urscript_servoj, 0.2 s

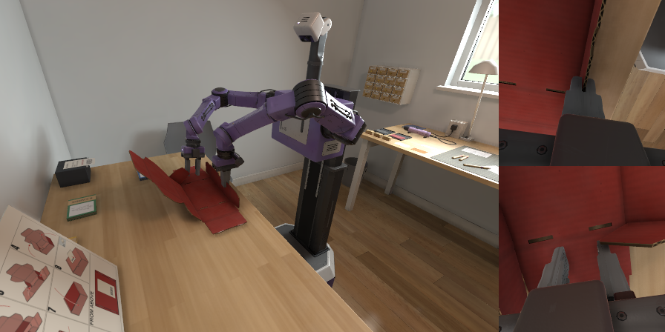R joints 94 45 76 95 -67 -73 -22, 561 -153 37, 16 23 -96, 99 0 17, 35. L joints 122 11 48 96 -39 -67 -8, 482 31 61, 2 0 -100, -100 -1 -2, 2. Torso joints 684. Base. Camera 838 816 579, -46 -77 -45, -87 50 3
servoj([1.6324, 0.7867, 1.3201, 1.6666, -1.1650, -1.2680, -0.3760]) # right
rq_move(159) # right
servoj([2.1288, 0.1973, 0.8441, 1.6794, -0.6858, -1.1607, -0.1414]) # left
rq_move(248) # left
set_torso([0.684])
set_base([0.000, 0.000, 0.0000])

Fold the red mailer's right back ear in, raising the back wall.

servoj([1.6967, 0.8777, 1.2675, 1.6695, -0.9794, -1.4849, -0.3935]) # right
rq_move(254) # right
servoj([2.1258, 0.1945, 0.8427, 1.6787, -0.6890, -1.1571, -0.1409]) # left
rq_move(255) # left
set_base([0.000, 0.000, -0.0003])
